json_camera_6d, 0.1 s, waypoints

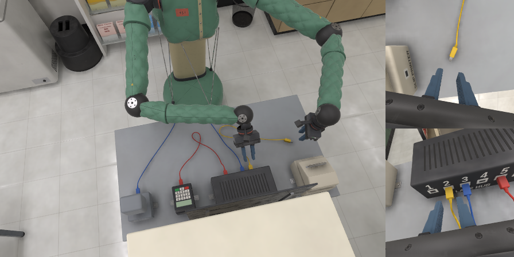R 259 134 1203, 20 92 33, -97 22 -3, 27. L 506 30 1213, -11 40 91, 14 -90 41, 28. Base. Camera 2096, -5 -42 -91
{"right": {"position": [0.259, 0.134, 1.203], "rotation": [0.102, 0.320, -0.942, -0.974, 0.223, -0.030], "gripper": 0.027}, "left": {"position": [0.506, 0.030, 1.213], "rotation": [-0.984, -0.175, -0.037, 0.144, -0.899, 0.413], "gripper": 0.028}, "base": [0.000, 0.000, 0.000]}

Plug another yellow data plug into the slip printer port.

{"right": {"position": [0.248, 0.104, 1.184], "rotation": [0.102, 0.364, -0.926, -0.956, 0.293, 0.010], "gripper": 0.027}, "left": {"position": [0.487, 0.039, 1.232], "rotation": [-0.979, -0.189, 0.076, 0.204, -0.895, 0.398], "gripper": 0.028}, "base": [0.000, 0.000, 0.001]}
